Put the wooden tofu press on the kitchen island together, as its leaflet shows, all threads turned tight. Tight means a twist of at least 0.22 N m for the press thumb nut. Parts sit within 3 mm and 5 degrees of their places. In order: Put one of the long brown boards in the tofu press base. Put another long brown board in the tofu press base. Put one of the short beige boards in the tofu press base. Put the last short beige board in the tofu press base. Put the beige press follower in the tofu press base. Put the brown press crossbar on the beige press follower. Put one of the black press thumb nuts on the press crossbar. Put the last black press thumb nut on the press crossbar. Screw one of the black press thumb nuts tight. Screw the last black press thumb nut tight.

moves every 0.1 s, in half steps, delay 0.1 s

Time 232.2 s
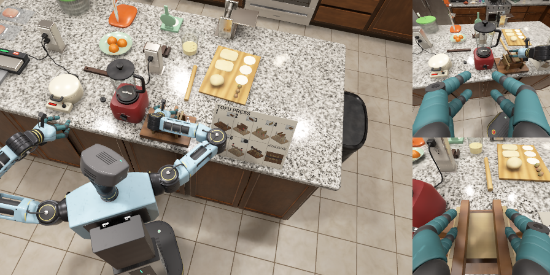C560 R462852494517567572597500477082t518451631i519549631m481550631r481450631e524811427 L361785430530558576593500464034t519525631i519475631m481475631r481525632e295797350

R501498498
Rm500468498
Rr500532497
hold
Rr500533497
Rm500468497
hold
Rm500467497
R501500498
R501502498497500501500
R503504499
R501504498r500534497
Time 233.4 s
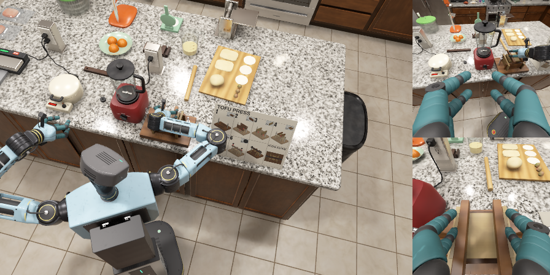C560 R462852494517568572597500477082t518451631i519549631m481550631r481450631e524812427 L361785430530558576593500463034t519525631i519475631m481475631r481525632e295797350

R501504498
Rm500466497
hold
hold
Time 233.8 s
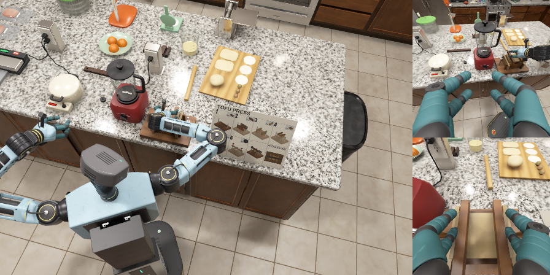C560 R462853495517568571597500477082t518451631i519549631m481550631r481450631e524812427 L361785430530558576593500463034t519525631i519475631m481475631r481525632e295797350

R501500498
R501504498
R501506498r500535497
R499508497m500465497
R499512497r500535496
